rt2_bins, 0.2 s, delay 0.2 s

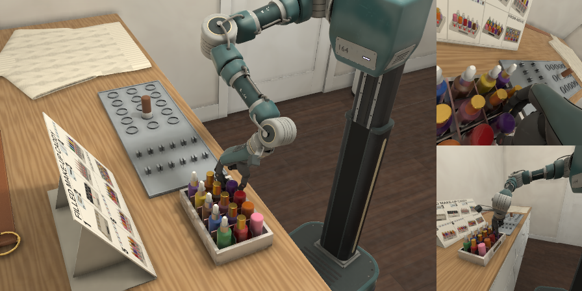R 505 -24 85, 1 1 -100, 42 -91 -1, 32, tips 15 23 125, 24 71 126, 6 70 126, -10 43 56, -22 42 51. Base. Camera 1141 661 913, -52 -61 -60, -77 64 2

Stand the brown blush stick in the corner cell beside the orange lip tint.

0 128 128 128 128 128 128 153 128 128 128 128 128 128 128 128 128 128 128 129 128 127 129 128 128 128
